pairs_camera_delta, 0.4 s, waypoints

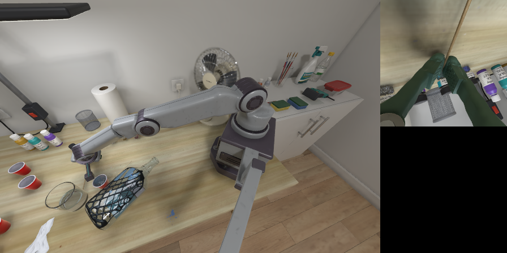R -461 149 582, -53 32 79, -85 -13 -52, 0. Camera 548, 0 -70 -71

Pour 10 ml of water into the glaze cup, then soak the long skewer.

position x=-2 y=-42 z=-20 rotation rx=+5.9 ry=-2.1 rz=+0.5 grip=-1
